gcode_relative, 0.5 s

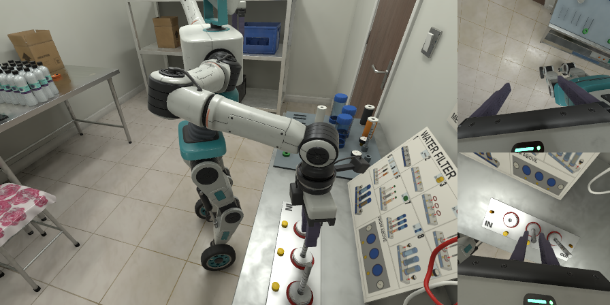R 158 -681 139, 10 -2 -100, -23 -97 0, 28. L 224 298 377, 0 0 -100, 0 -100 0, 128. Base. Camera -80 -976 633, 15 79 -59, 98 -20 -3

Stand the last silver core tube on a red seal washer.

T1 G91 G1 X4.5 Y3.3 Z63.6
